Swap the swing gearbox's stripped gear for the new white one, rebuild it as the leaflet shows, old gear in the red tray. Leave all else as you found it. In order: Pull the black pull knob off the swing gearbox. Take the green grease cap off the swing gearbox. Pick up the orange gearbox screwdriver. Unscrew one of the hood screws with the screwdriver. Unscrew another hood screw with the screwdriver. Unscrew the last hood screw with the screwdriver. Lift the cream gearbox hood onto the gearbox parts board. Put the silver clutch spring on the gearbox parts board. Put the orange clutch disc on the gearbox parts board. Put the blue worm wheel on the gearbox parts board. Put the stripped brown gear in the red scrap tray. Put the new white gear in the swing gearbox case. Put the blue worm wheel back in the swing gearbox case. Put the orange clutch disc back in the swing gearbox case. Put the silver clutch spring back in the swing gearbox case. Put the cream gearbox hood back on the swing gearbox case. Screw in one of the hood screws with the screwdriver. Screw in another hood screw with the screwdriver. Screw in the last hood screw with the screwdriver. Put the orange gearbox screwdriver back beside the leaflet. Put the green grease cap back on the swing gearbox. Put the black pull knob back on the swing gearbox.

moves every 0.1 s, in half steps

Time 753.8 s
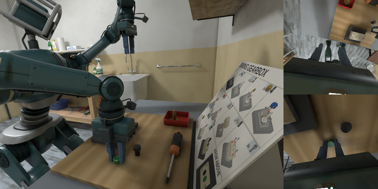C515 R476578337499600499593500463023e415500303 L486503430500600500463500407050e457472495

R500474500
R500450500
R500426500
R497416514
R493422536
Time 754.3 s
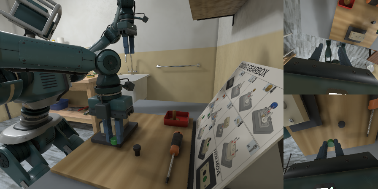C515 R476561339500600500593500463023e412494303 L486503430500600500463500407050e457472495

R487444559e510464521
R481472579e520468528
R478492590
R480500595500502500500
R481500587
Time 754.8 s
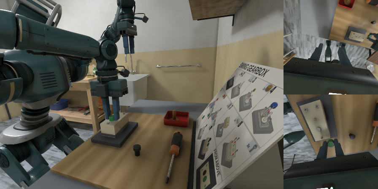C515 R471555362500600499593500462023e418487310 L486503430500600500463500407050e457472495

R484500575
R487506555
R493516532
R497516514
hold
